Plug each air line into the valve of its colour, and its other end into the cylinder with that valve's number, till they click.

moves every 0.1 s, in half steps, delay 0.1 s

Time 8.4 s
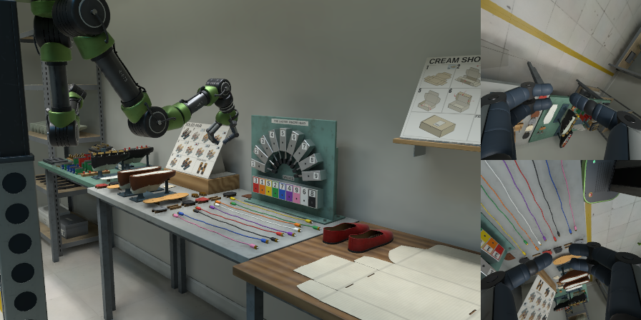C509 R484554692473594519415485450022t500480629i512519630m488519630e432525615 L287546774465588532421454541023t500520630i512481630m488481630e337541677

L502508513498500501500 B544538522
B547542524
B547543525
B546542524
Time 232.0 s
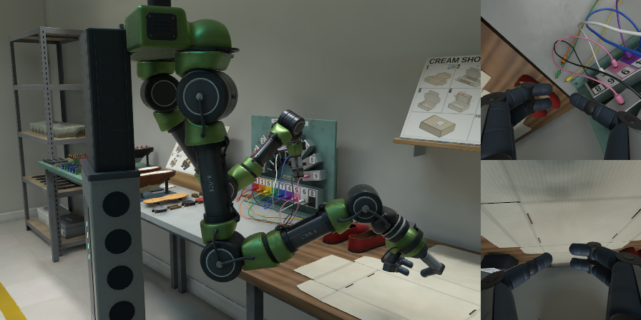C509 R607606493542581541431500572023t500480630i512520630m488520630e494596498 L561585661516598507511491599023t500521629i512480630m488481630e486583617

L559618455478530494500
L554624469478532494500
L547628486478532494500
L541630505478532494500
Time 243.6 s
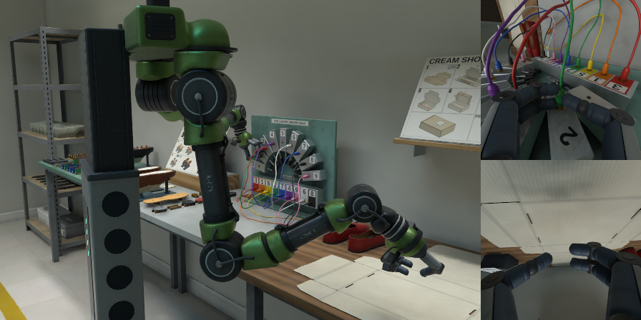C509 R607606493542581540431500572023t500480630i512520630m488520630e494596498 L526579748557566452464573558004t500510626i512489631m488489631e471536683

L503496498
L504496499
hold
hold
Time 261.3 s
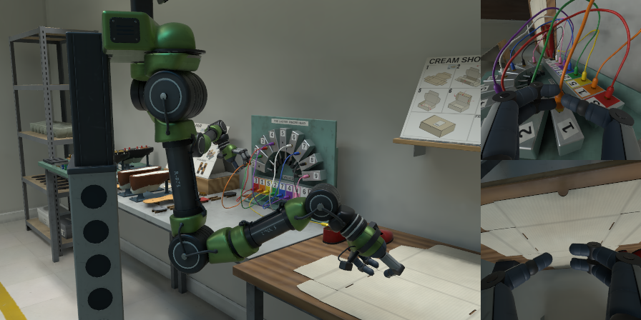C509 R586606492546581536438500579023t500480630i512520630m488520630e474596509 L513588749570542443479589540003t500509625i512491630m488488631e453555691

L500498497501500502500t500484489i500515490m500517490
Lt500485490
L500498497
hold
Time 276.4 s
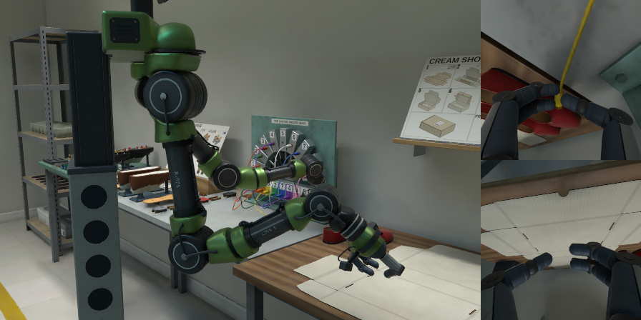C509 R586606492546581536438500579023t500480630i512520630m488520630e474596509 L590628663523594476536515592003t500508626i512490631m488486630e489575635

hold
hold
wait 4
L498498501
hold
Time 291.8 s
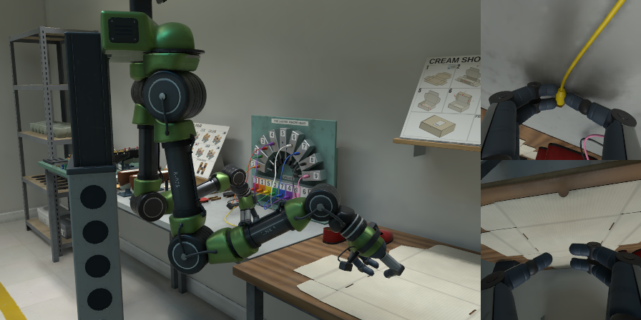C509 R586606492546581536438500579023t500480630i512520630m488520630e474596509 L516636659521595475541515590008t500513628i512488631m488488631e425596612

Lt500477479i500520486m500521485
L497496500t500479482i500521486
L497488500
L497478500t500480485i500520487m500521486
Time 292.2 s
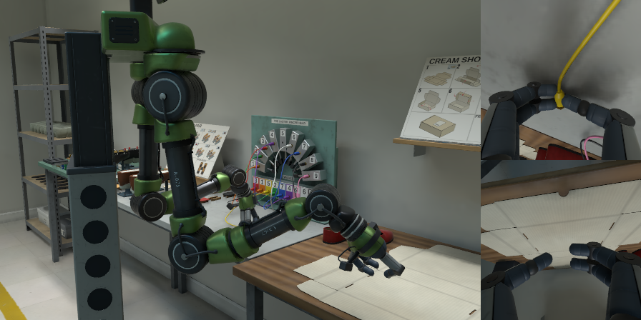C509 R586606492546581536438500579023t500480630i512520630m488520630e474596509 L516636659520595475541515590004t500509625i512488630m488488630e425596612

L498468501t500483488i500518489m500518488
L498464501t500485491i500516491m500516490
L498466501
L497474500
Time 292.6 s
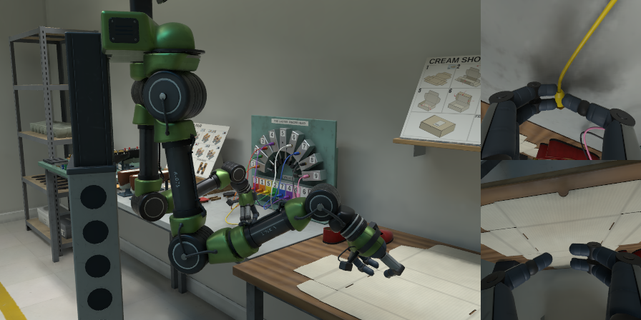C509 R586606492546581536438500579023t500480630i512520630m488520630e474596509 L516632659521595475541515590004t500510625i512488630m488488630e426596613

hold
L499492498
hold
L500498500
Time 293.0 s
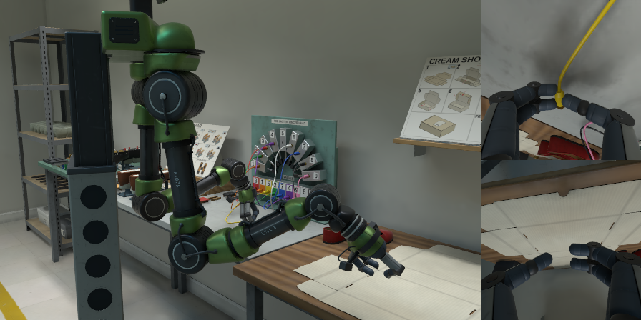C509 R586606492546581536438500579023t500480630i512520630m488520630e474596509 L516629659521595475541515590004t500509625i512488631m488488631e426596613

hold
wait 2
L497476507504494499500
L496450515510488500500
L495416524516480501500
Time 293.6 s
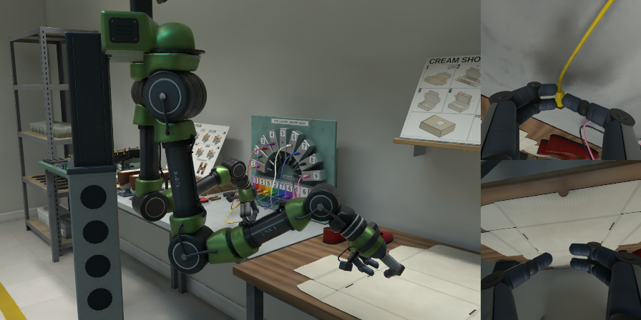C509 R586606492546581536438500579023t500480630i512520630m488520630e474596509 L516628659521595476539514591004t500509625i512488631m488488631e427596613

L493392532518474504500
L493374535520470503500
L494364539520466503500t500484489i500517489m500517489
L493360542520464503500t500482487i500519488m500519488
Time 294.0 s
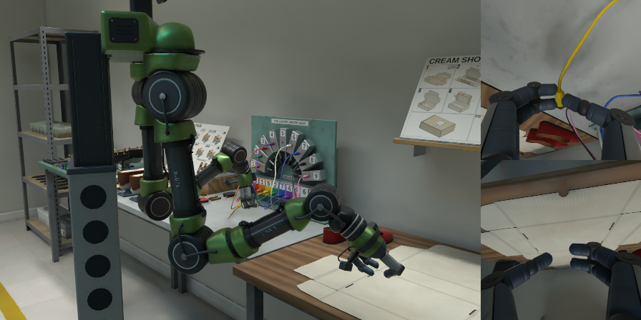C509 R586606492546581536438500579023t500480630i512520630m488520630e474596509 L516611664522597489526505596004t500509625i512488631m488488631e431596616

L496358542521462505500t500480484i500521486m500521486
L500360544522464504500t500479483i500522485m500522485
L505362548524464505500
L514366557526466506500
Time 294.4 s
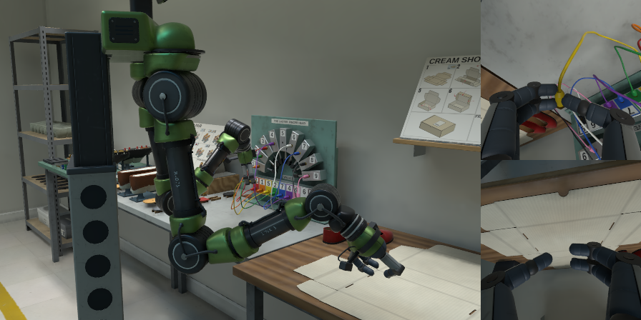C509 R586606492546581536438500579023t500480630i512520630m488520630e474596509 L516586673521598507504492600004t500509625i512488630m488488631e449594625

L521370564529468506500
L533378573531468505500
L542386578531468505500t500481486i500520488m500520487
L552396586531466505500t500484489i500517490m500517489
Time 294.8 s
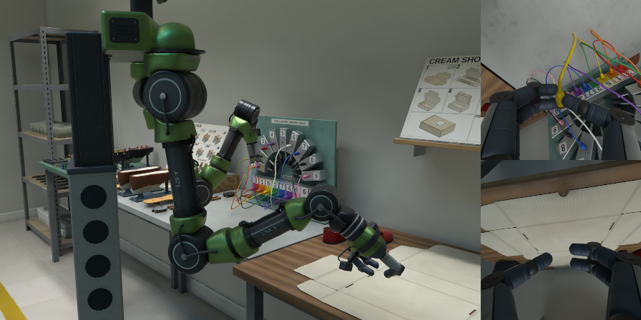C509 R586606492546581536438500579023t500480630i512520630m488520630e474596509 L519569683516596523489478597004t500509625i512488630m488488631e464590631

L559406593528466505500t500485490i500516490m500516490
L567418600520462503500
L570430605511458502500t500483487i500518488m500518488
L572448606501454502500t500481485i500520486m500520486
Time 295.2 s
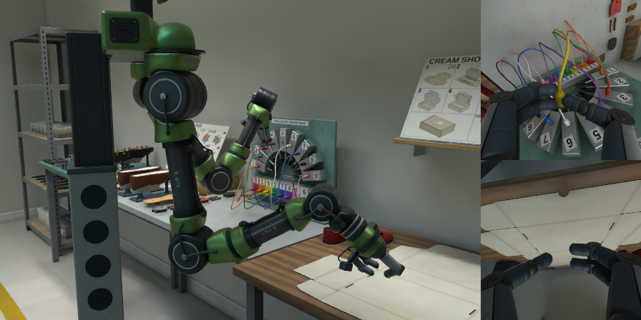C509 R586606492546581536438500579023t500480630i512520630m488520630e474596509 L529554698507592538471465589004t500510625i512488631m488489631e481579639

L566470603493454500500t500479483i500522485m500522485
L552504586488458501500
L533534570487466499500
L519552550490478500500
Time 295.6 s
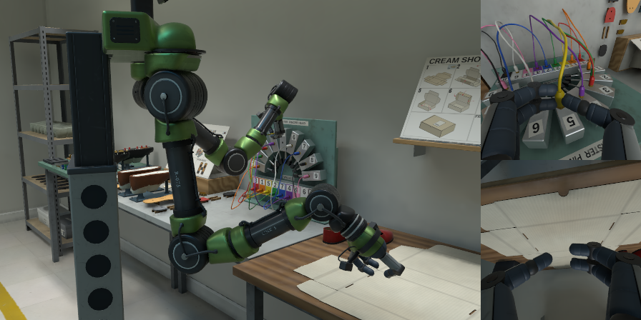C509 R586606492546581536438500579023t500480630i512520630m488520630e474596509 L540550713497594535451468581004t500509625i512488631m488489631e494565649

L510554537
L505540524
L501526512499498498500t500481486i500520487m500520487
L501512504t500484489i500517489m500517489
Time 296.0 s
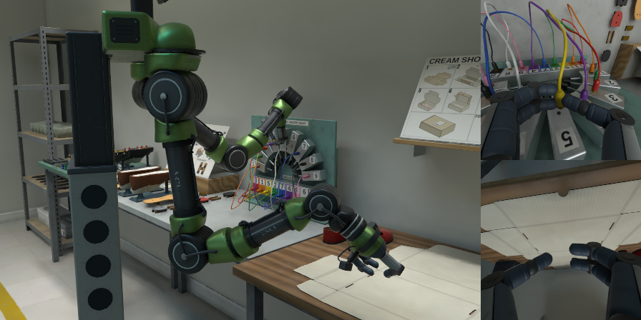C509 R586606492546581536438500579023t500480630i512520630m488520630e474596509 L542558720495595531445471578004t500509625i512488631m488489631e495562653

Lt500485490i500516490m500516490
hold
hold
L503502500507506493500
L508502504513512488500
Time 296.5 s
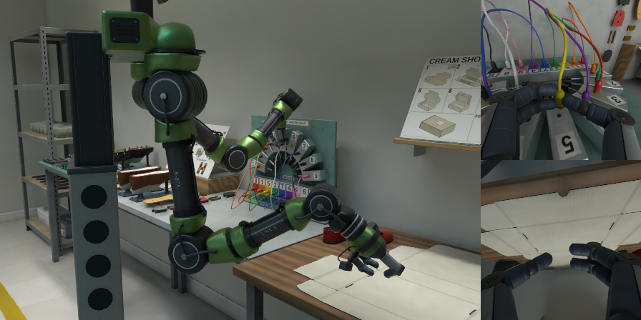C509 R586606492546581536438500579023t500480630i512520630m488520630e474596509 L542559720495595531444471578004t500510625i512488631m488489631e494563653

L512504506513512488500
L510502507
L511500509
L510498510
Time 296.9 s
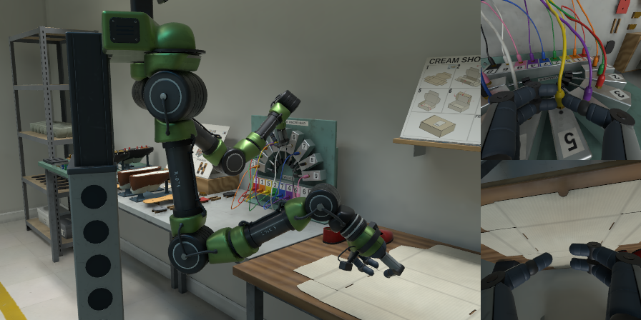C509 R586606492546581536438500579023t500480630i512520630m488520630e474596509 L544560721502593537447470579004t500510625i512488631m488489631e492565652

L511498512
L511498512
L511498512
L513498511t500484489i500517489m500517489
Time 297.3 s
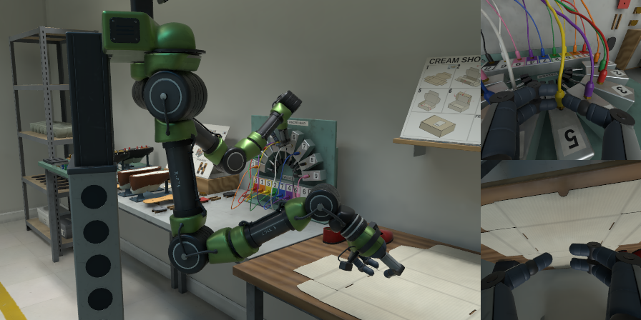C509 R586606492546581536438500579023t500480630i512520630m488520630e474596509 L546560723502593537447469579004t500510625i512488631m488489631e493564653

L515500514t500482486i500519487m500519487
L516500516t500480484i500521486m500521486
Lt500479483i500522485m500522485
L512500513
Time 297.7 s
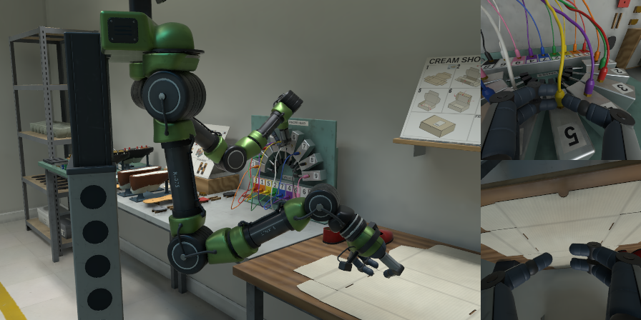C509 R586606492546581536438500579023t500480630i512520630m488520630e474596509 L547560723502593537447469579004t500509625i512488631m488488631e494563653

hold
L507500507
L502500503
L496500498
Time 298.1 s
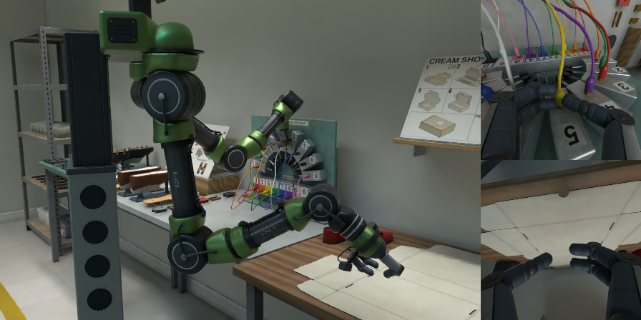C509 R586606492546581536438500579023t500480630i512520630m488520630e474596509 L547560724502593537447469579004t500509625i512488631m488488631e494562653

L495500496
L495500496
hold
L499500498
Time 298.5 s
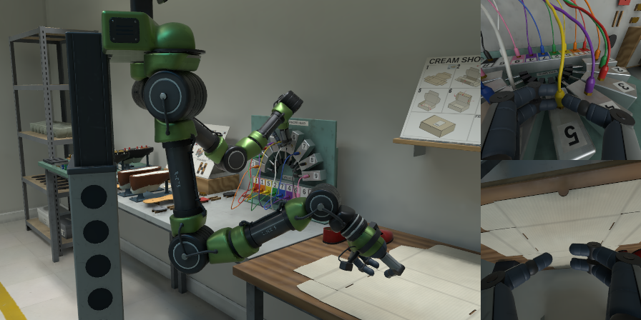C509 R587606492546581536438500579023t500480630i512520630m488520630e474596509 L547560724503593538447469579004t500509625i512488631m488489631e494563653

hold
hold
Lt500480484i500521486m500521486
hold
Lt500479483i500522485m500522485
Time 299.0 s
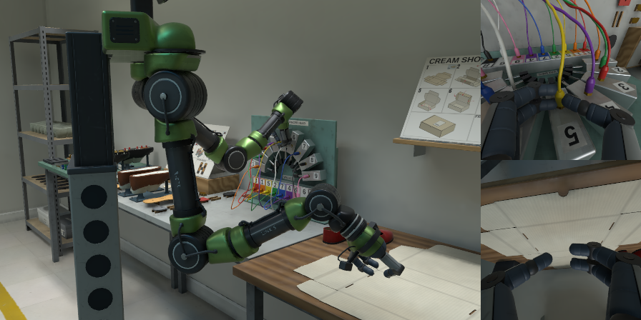C509 R586606492546581536438500579023t500480630i512520630m488520630e474596509 L547560724502593537447469579004t500509625i512488631m488489631e494563653

hold
Lt500481485i500520487m500519486
L499498498t500491494i500510493m500509493
Lt500505502i500498498m500497498
L499496498t500511504i500493500m500492500
L499494498t500512505i500493500m500491501
Lt500510504i500494500
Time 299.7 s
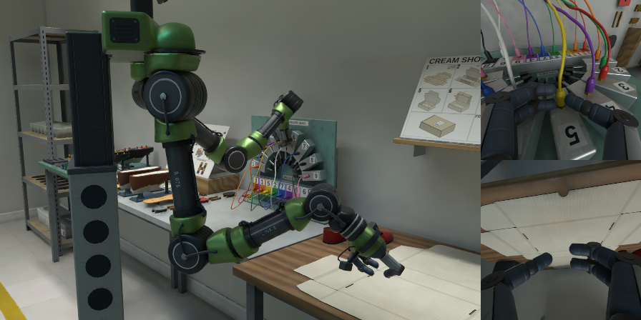C509 R586606492546581536438500579023t500480630i512520630m488520630e474596509 L547560724502593537447469579014t500516628i512484630m488486629e494563653

L498488497499500498500t500503501i500498500m500493501
L497478490496500498500m500494501
L494466485495500496500t500498499
L490458480494500495500m500498501
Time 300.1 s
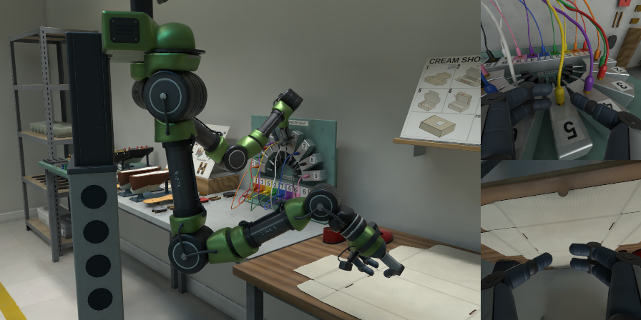C509 R586606492546581536438500579023t500480630i512520630m488520630e474596509 L547558723503593536447471580025t500522630i512480630m488479631e495562653

L482452478493500493500t500499500m500501500
L474450477493500493500m500502500
L465450479493500493500
L457454484493500493500m500502500
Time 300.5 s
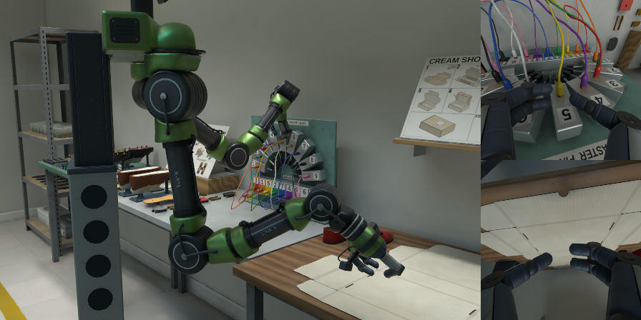C509 R586606492546581536438500579023t500480630i512520630m488520630e474596509 L545551720506594533446476581023t500520630i512481630m488479631e496561654

L458464493493500493500
L467476499
L478486501496500498500
hold
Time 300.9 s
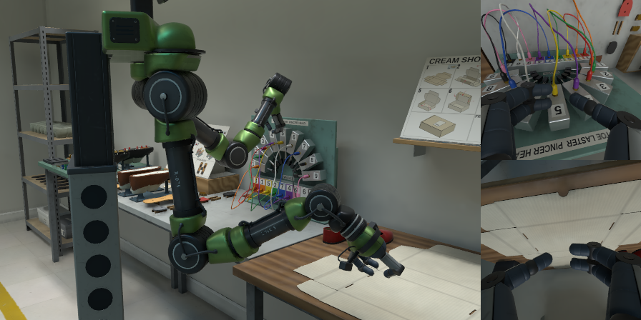C509 R586606492546581536438500579023t500480630i512520630m488520630e474596509 L539545718510595529445481581023t500520630i512481630m488481631e495560657

hold
L497498500
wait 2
R497496500 L497500500
R497492500e502494499 Le497496500
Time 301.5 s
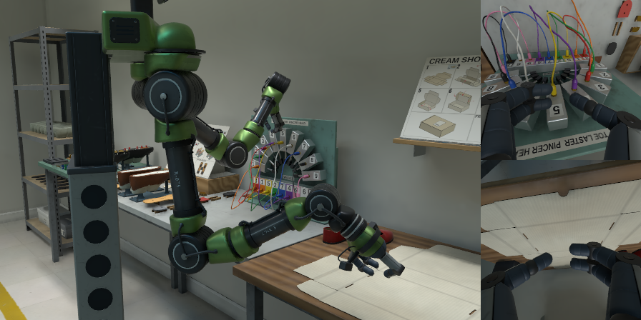C509 R586606492546581536438500579023t500480630i512520630m488520630e474596509 L538545719510595529445481582023t500520630i512481630m488481631e495560657

R499484498e502486499 Le495494496
R499476498e502476499 Le491488494
R499468498e502466499 L497500500e487486492
R497460500e502460499 Le485482489
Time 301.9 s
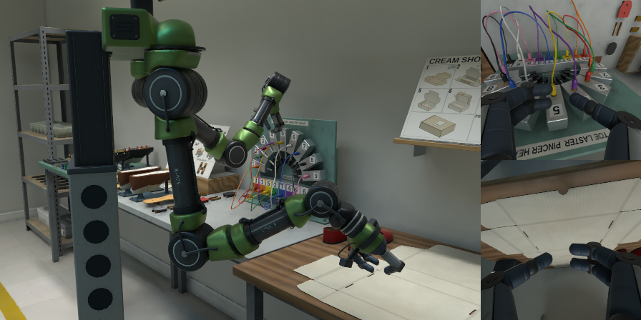C509 R586603492546581536438500579023t500480630i512520630m488520630e474594509 L538545719510595529445481582023t500520630i512481630m488481631e494559657

R497454500e502454499 Le482478488
R497450500e502448499 Le481476487
R497446500e502446499 Le479472485
R499444498e502444499 Le479472485
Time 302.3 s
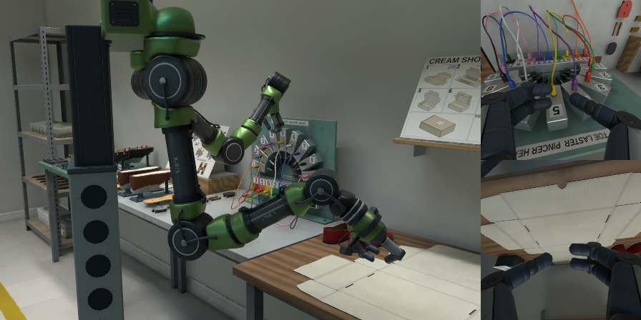C509 R586595492546581536438500579023t500480630i512520630m488520630e474585509 L538545719510595529445481582023t500520630i512481630m488481631e490555655

R499444498e502444499 Le479470485
R499446498e502446499 Le481470487
R497450500e502450499 Le482472488
R498456501e502456499 L499498498e485474489
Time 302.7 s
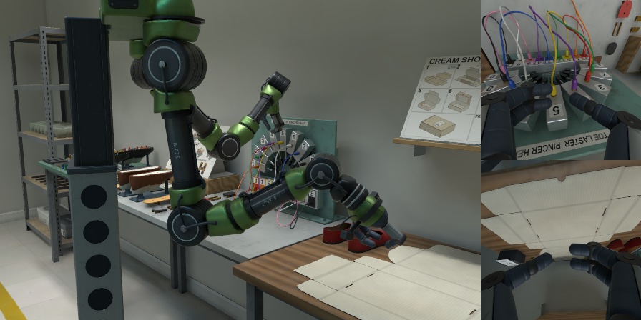C509 R586587492546581536438500579023t500480630i512520630m488520630e474578509 L538545719510595529445481582023t500520630i512481630m488481631e488552653

R498462501e502462499 Le487478492
R500470500e502470499 L497496500
R499480498e502480499 L497496500
hold
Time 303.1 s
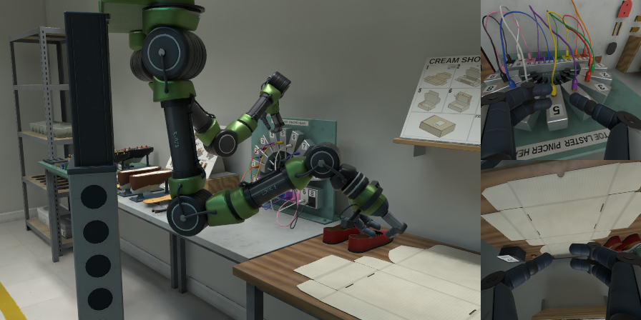C509 R586582492546581536438500579023t500480630i512520630m488520630e474572509 L538545719510595529445481582023t500520630i512481630m488481631e485548651

hold
R497496500
hold
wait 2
L482494503495502494500
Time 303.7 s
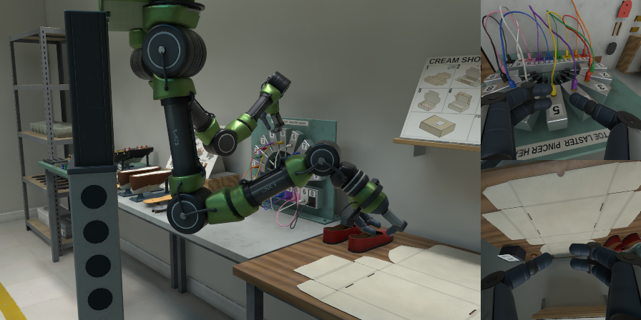C509 R586581492546581536438500579023t500480630i512520630m488520630e474571509 L538545719510595529445481582023t500520630i512481630m488481631e485547651

L467494509491504484500
L445498520484506474500
L434504528479508468500
L426512538474508464500
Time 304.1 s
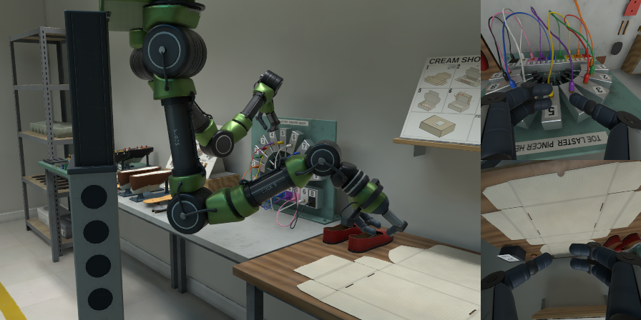C509 R586581492546581536438500579023t500480630i512520630m488520630e474571509 L534545720518596523446490583023t500520630i512481630m488481631e482549653

L429518546469508463500
L441526555464506464500
L454530560462502468500
L467534561457500472500
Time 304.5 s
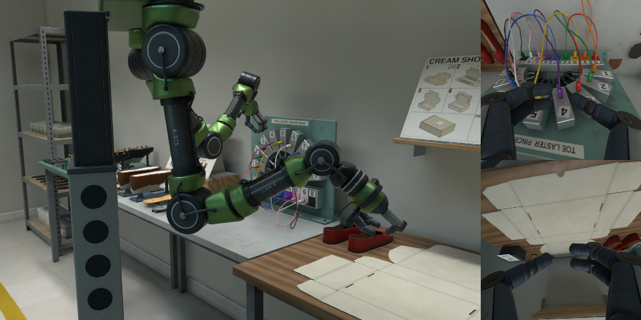C509 R586581492546581536438500579023t500480630i512520630m488520630e474571509 L524548728537593506450515585023t500520630i512481630m488481631e471551659

L478536558455498476500
L485538555455496478500
L495538551454496481500
L503540545453494482500
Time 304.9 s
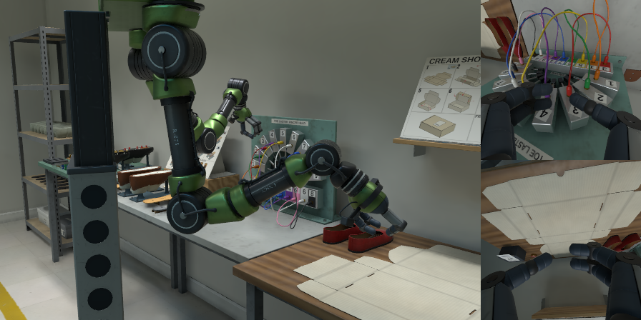C509 R586581492546581536438500579023t500480630i512520630m488520630e474571509 L521554737549585484453542578023t500520630i512481630m488481631e465548669

L511540536454494484500
L525540529462494488500
L538540519471496491500
L545540504484498494500
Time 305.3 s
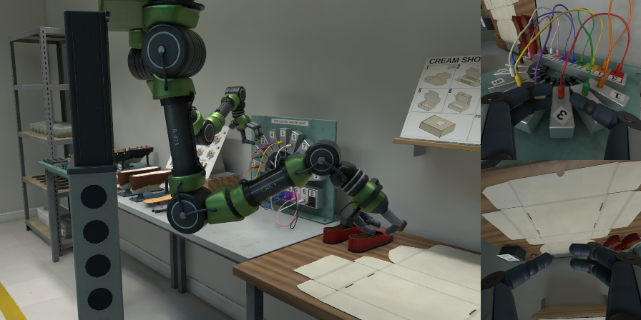C509 R586581493546581536438500579023t500480630i512520630m488520630e474571509 L524561742557575466455563563023t500520630i512481630m488481631e463541678

L544538493
L534532485
L522524486
L512516489
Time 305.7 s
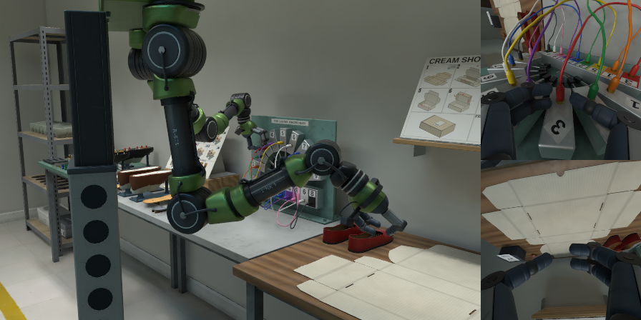C509 R586581493546581536438500579023t500480630i512520630m488520630e474571509 L531567742558572462456567560023t500520630i512481630m488481631e466538680

hold
hold
hold
hold
hold
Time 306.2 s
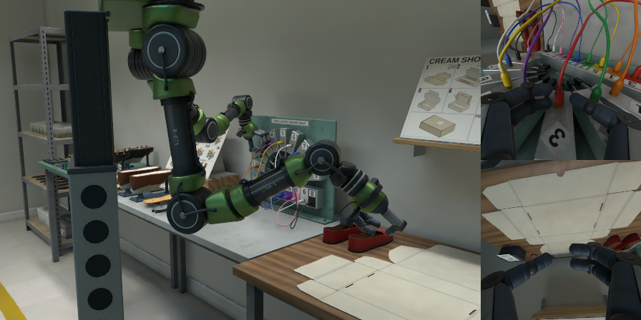C509 R586581492546581536438500579023t500480630i512520630m488520630e474571509 L532569741558572462456567560023t500520630i512481630m488481631e466539679

hold
L498496497
L498496494
hold
L499496496
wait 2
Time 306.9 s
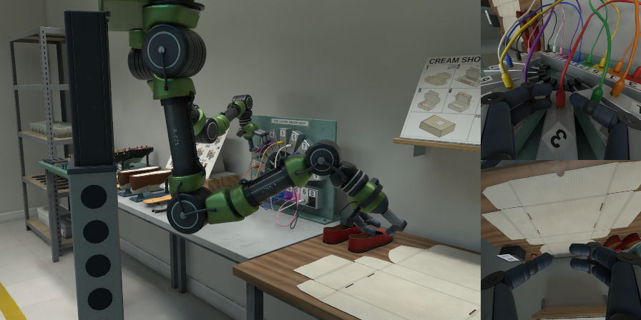C509 R586581492546581536438500579023t500480630i512520630m488520630e474571509 L532569741558572463456567560023t500520630i512481630m488481631e466539678

L497496500t500495500i500505500m500505500
hold
Lt500495500m500505500
L498498501t500495500i500505500m500505500
L500498500t500495500i500505500m500505500
